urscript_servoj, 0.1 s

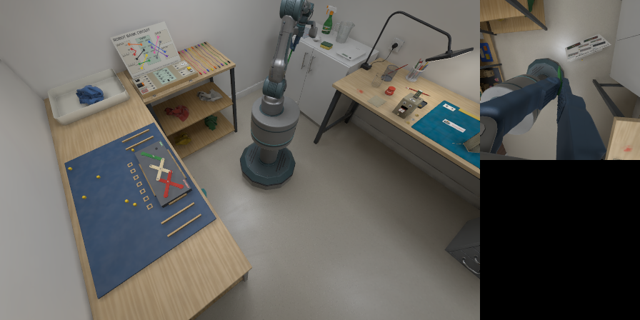R joints 96 11 103 8 72 135, 17 -453 999, 14 10 -99, -79 -59 -17, 2. Torso joints 48. Base. Camera -171 1096 1778, 22 -52 -83, -94 -35 -2
servoj([1.6716, 0.2002, 1.7952, 0.1339, 1.2641, 2.3549])
rq_move(249)
set_torso([0.048])
set_base([0.000, 0.000, 0.0000])

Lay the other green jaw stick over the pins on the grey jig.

servoj([1.6707, 0.1992, 1.7960, 0.1320, 1.2625, 2.3562])
rq_move(255)
set_base([-0.027, -0.024, -0.0950])
